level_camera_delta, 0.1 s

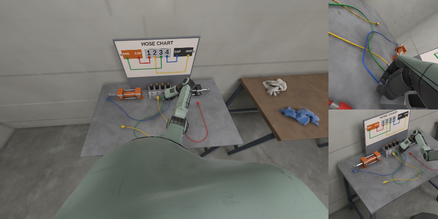R 43 779 610, -3 95 30, -100 0 -8, 0, tips 22 42 148, 23 67 150, 8 53 83, -13 48 74. Base. Head -20 57. Camera 831, 0 84 54, 100 0 0

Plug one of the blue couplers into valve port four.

R501499510501500500500t499520493i502481492m500500496r500501497 B500500500
